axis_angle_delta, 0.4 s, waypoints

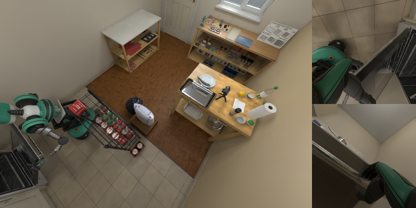R 518 -169 555, 95 18 -25, 25 5 97, 48, tips 15 16 124, 21 78 125, 4 78 125, -12 79 121, -28 80 109. L 471 422 622, 59 -79 -17, 31 3 95, 96, tips 15 12 123, 22 -104 125, 4 -106 125, -13 -107 122, -28 -105 102. Base. Camera -669 1280 2077, -30 -31 -90, -76 65 2

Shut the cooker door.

right position: 3.1 0.4 2.1; rotation: 0.30 0.95 -0.11 0.3; gripper: 4.8; thumb: 0.0 0.0 0.0; ring: 0.0 -0.1 0.0; little: 0.0 0.0 0.0
left position: 0.6 -1.0 0.9; rotation: -0.68 -0.73 0.03 2.5; gripper: 8.7; thumb: 0.0 0.0 -0.1; index: -0.3 2.7 0.5; middle: 0.0 -0.1 0.0; ring: 0.1 0.1 0.0; little: 0.0 0.0 0.1
base: 0.0 0.0 -0.1
